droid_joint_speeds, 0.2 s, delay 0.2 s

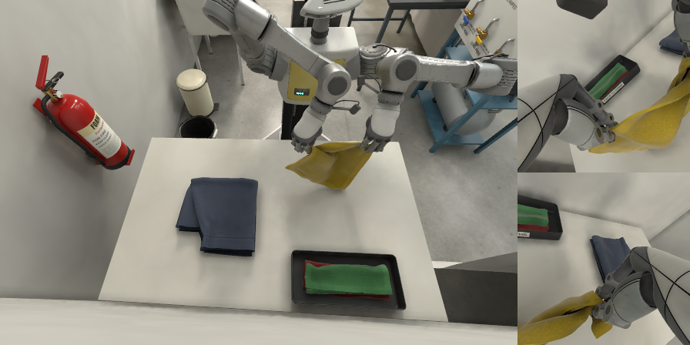R joints 143 46 -109 123 111 -78 133, 514 -54 243, -8 7 -99, 72 -68 -10, 0, tips 16 38 135, 26 53 135, 6 54 136, -11 52 132. L joints 98 69 -58 136 85 -88 80, 520 128 270, 0 0 -100, -98 19 0, 0, tips 17 -43 135, 28 -51 135, 9 -53 136, -11 -52 132. Torso joints 553. Base. Camera 984 -165 919, -48 -6 -87, -5 100 -4

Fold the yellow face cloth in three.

[-0.20, -0.12, -0.07, 0.08, -0.38, 0.23, 0.01, 1.00, 0.000, 0.000, 0.000, 0.000, 0.000, 0.000, 0.000, 0.000, 0.000, 0.000, 0.000, 0.000, -0.24, 0.01, -0.04, -0.19, -0.09, 0.27, -0.58, 1.00, 0.000, 0.000, 0.000, 0.000, 0.000, 0.000, 0.000, 0.000, 0.000, 0.000, 0.000, 0.000, 0.002, 0.000, 0.000, 0.00]
